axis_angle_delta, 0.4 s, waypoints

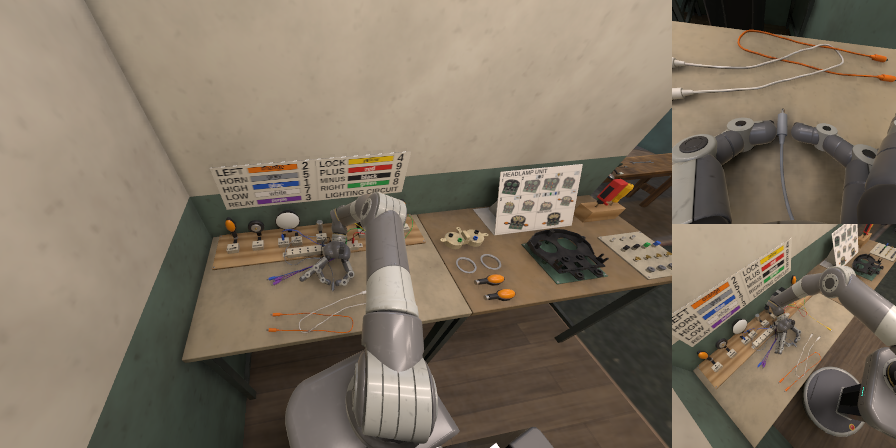R 501 -84 12, -68 45 -59, 43 88 18, 15, tips 0 -20 157, 30 125 157, 0 18 160, -30 122 159. Base. Camera 14 123 890, 64 -29 -71, -41 -91 0

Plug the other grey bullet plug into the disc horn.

position: 0.0 0.0 -0.2; rotation: 0.37 -0.79 0.50 0.3; gripper: 0.3; thumb: 0.0 0.6 0.0; index: 0.0 0.0 0.0; middle: 0.0 -0.7 0.0; ring: 0.0 0.2 -0.2
base: 0.0 0.0 0.0
